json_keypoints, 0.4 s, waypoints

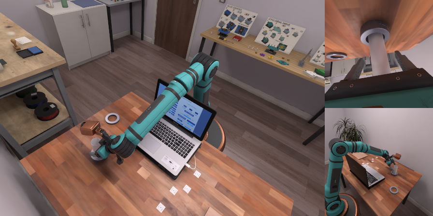R 711 -399 99, -3 -74 -67, 100 -5 0, 88. Base. Camera 1045 27 916, -66 -23 -71, -42 90 11
{"arm": {"points": [715.5, -310.3, 179.6, 657.5, -396.6, 99.0, 765.2, -401.6, 98.9]}, "base": [0.0, 0.0, 0.000]}

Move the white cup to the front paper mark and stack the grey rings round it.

{"arm": {"points": [714.8, -324.8, 166.3, 662.9, -411.4, 85.6, 758.6, -415.5, 85.4]}}
